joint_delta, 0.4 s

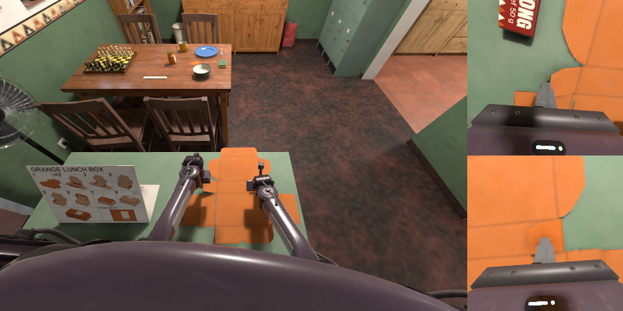R joints 8 -4 -25 62 10 -50 8, 503 -54 23, 34 5 -94, 14 -99 0, 0. L joints 7 -2 -1 69 9 -76 1, 468 221 41, 1 1 -100, 14 -99 -1, 0. Torso joints 931. Base. Camera 119 11 851, 56 7 -82, 13 -99 0

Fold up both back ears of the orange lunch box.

R511494505463491520504501 L454500401607553507543501 T499 B500500500
